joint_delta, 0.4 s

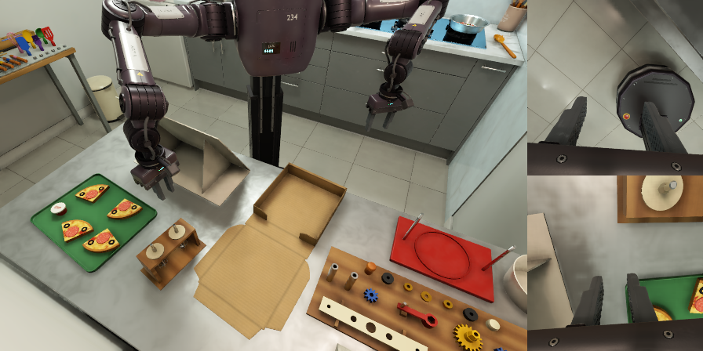R joints 116 52 -134 76 -71 21 -114, 537 -427 147, 0 1 -100, 70 -71 0, 25. L joints 119 72 -122 124 -81 5 -40, 380 306 152, 0 0 -100, 0 -100 0, 60. Torso joints 790. Base. Camera 1080 -260 750, -67 14 -73, 21 98 0

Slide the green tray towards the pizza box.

R429646545509513414385500 L500499500499500501500500 B500500500
